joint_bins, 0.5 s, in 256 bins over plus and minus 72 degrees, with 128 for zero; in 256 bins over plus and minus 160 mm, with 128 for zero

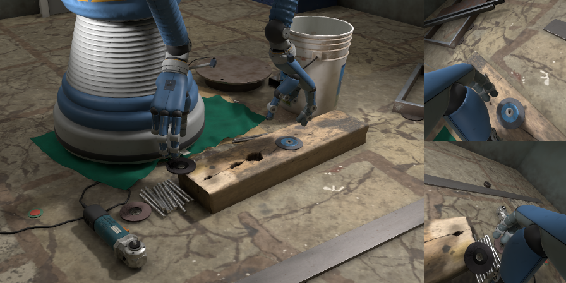R joints 67 -12 27 80 57 71 -5, 439 -72 180, 0 0 -100, 64 -77 0, 118, tips 27 3 198, 42 147 200, 11 147 200, -19 64 106. L joints 77 20 28 80 66 42 -17, 549 332 195, -7 -29 -96, -23 -93 30, 116, tips 27 -4 198, 42 -145 199, 12 -146 199, -19 -64 107. Torso joints 18. Camera 1627 -858 976, -68 54 -49, 61 79 1

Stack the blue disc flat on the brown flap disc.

123 128 127 116 128 123 122 191 127 128 128 128 127 128 128 127 128 129 128 128 128 128 128 128 128 128 128 192 128 128 128 128 128 128 128 128 128 128 128 128 128
